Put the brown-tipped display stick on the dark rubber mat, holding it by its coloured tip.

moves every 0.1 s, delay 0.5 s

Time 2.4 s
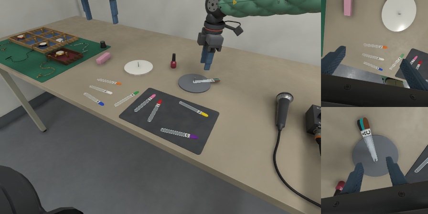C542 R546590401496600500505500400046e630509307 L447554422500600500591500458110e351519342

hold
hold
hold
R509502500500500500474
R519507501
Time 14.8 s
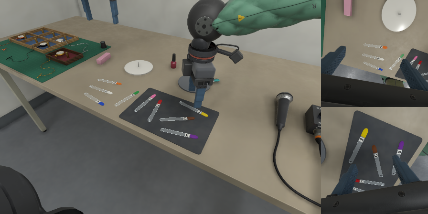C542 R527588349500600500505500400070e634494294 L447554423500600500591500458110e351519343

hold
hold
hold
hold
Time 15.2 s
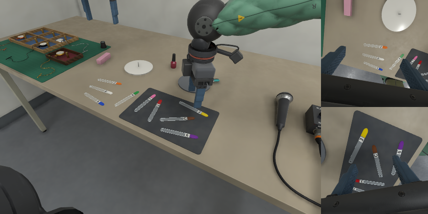C542 R527588349500600500505500400070e634494295 L447554423500600500591500458110e351519343

hold
hold
hold
hold
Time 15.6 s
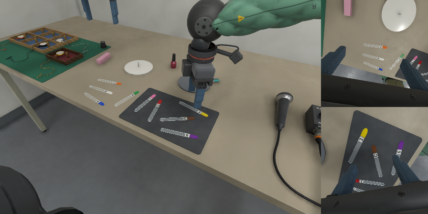C542 R527588349500600500505500400070e634494295 L447554423500600500591500458110e351519343

done
